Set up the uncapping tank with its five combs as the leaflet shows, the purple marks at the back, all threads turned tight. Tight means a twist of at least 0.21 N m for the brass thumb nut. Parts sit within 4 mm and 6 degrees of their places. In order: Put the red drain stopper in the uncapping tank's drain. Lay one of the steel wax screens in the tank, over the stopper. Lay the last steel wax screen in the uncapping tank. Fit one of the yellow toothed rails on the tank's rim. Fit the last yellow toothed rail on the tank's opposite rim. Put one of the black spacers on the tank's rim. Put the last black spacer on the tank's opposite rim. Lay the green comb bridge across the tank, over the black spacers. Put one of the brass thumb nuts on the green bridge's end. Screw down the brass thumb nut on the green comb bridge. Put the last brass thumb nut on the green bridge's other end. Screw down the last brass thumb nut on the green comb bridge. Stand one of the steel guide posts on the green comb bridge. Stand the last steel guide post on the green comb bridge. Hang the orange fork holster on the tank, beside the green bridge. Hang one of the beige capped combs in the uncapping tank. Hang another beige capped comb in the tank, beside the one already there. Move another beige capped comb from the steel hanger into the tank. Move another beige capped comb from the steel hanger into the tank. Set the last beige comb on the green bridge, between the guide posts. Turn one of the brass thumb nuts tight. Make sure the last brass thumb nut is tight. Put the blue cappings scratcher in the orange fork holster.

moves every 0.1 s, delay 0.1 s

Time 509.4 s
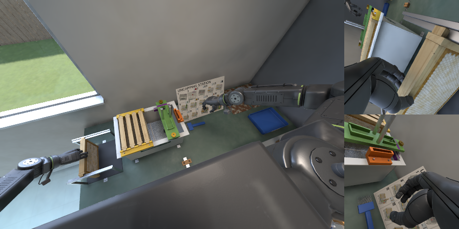C558 R556643350500600500418500558024t513521604i520557605m505557605r491534556l482533550e616554294 L371673289486591540406500467021t515478604i520444605m505445605r492466550l482467545e383583217 E481557

L502479498t500473490r499499498l500499499
hold
L501492499
hold
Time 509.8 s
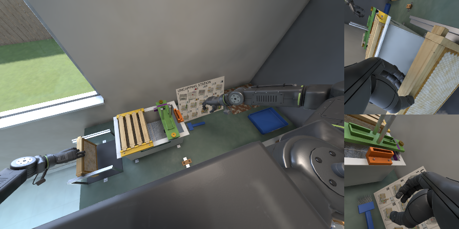C558 R556643350500600500418500558024t513521604i520557605m505557605r491534556l482533550e616554295 L371667289486591540406500467021t515478604i520444605m505445605r491465548l482466543e381580215 E481557

hold
hold
R495493498503497501500t500494500i500507500m500507500 L501494498
R487485498507494502500t500490500i500511500m500510500 L501491498t499473490r500499499l500499499
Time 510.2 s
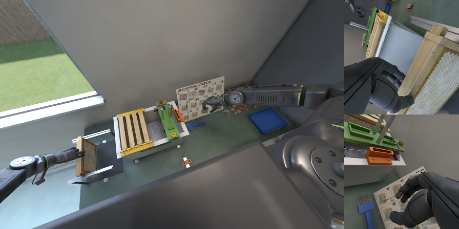C558 R556643350500600500418500558024t513521604i520557605m505558605r491534556l482533550e616554294 L371667289486591540406500467021t514478604i520444605m505445606r491465548l482466543e381580215 E481557

R478476499511489504500e502501495 L501484498
R472471499513486505500e502502494 L501478499
R469468499515485505500 L501470499
R469467499516485505500 L501464499
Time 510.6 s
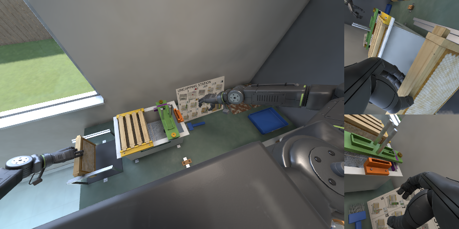C558 R548634351495599513412489545043t513512604i520568605m505567605r491534556l482533550e618554292 L371662289486591540406500467021t513479604i520444605m505445606r491465547l482465542e380576212 E481557

R468466499516485505500 L502456499
R468467499515484505500 L502449499
R468466499516484506500 L502444499
R468467499516484506500 L503442501500499500500
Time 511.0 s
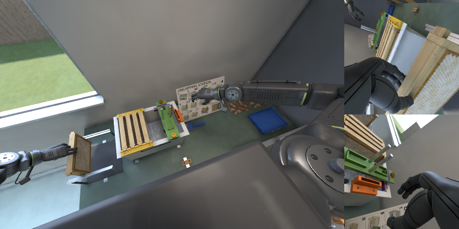C558 R535622351485594530406477524044t513511604i520568605m505567605r491534556l482533550e617553293 L371647289486591540406499467021t513479604i520444605m505445606r491465547l482465542e377565207 E481557

R468467499516485506500 L509443510500495500500
R469467499515485505500 L517447521500491500500
R469468499515484505500 L524452532500487500500
R468468500515484506500 L528456538500485500500
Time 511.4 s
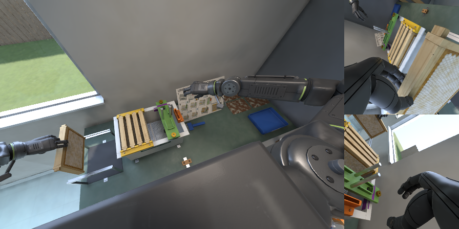C557 R523610352472586543405469501044t513511604i520568605m505567605r491534556l482533550e615553296 L374628294482591538408499460021t513479604i520445605m505445606r491465547l482465542e377558205 E481557

R468470499516484506500 L531457541501484500500
R467471498516484506500 L531457542501483500500e498505520
R467473496516484505500 L532456541501483500500e498506527
R466476495516485505500 L531456541500482500500e498506534
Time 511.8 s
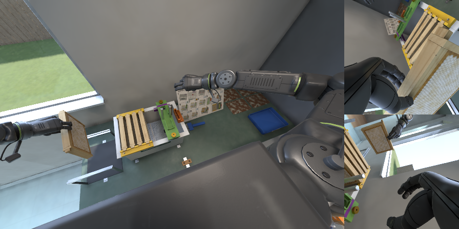C558 R511599352457574551410465476044t513511604i520568605m505567605r491534556l482533550e612555301 L384614308475591533418498443021t513479604i520445605m505445606r491465547l482465542e376560211 E481557

R465479494516485506500 L531456541500482500500
R464482493516484506500 L531456542500482500500
R463485492516484506500e478518520 L531456542501483500500
R462488491516484505500e477518520 L531456542501483501500
